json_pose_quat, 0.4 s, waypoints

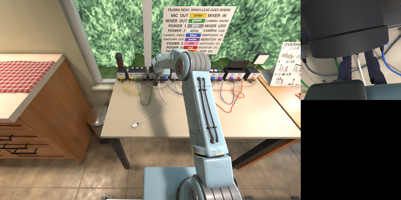R 769 132 866, 45 0 -89, 0 -100 0, 22. Base. Head 0 49. Camera 18 185 1470, 66 0 -75, 0 -100 0
{"arm": {"position": [0.769, 0.132, 0.866], "rotation": [0.001, 0.973, -0.002, 0.231], "gripper": 0.022}, "base": [0.000, 0.000, 0.000], "head": [0.001, 0.852]}

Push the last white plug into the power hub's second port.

{"arm": {"position": [0.699, 0.147, 0.893], "rotation": [-0.016, 0.979, 0.127, 0.160], "gripper": 0.025}, "head": [-0.001, 0.851]}
